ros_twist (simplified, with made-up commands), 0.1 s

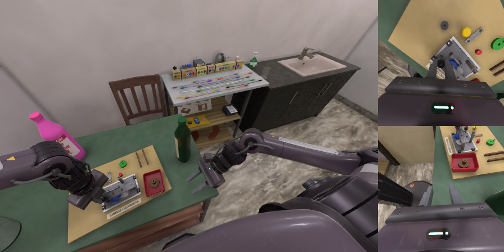R 320 -131 91, 1 77 -64, 100 -1 0, 40. L 423 203 71, 0 0 -100, 70 -72 0, 18. Base. Camera 128 -33 665, 62 -27 -73, -40 -92 0

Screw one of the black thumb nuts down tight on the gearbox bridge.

right_twist: {linear: {x: 0.000, y: 0.000, z: 0.000}, angular: {x: 0.00, y: 0.00, z: 0.00}}
right_gripper: {position: 0.040}
left_twist: {linear: {x: 0.000, y: 0.000, z: 0.000}, angular: {x: 0.01, y: -0.02, z: -0.10}}
left_gripper: {position: 0.033}
cmd_vel: {linear: {x: 0.000, y: 0.000}, angular: {z: 0.00}}
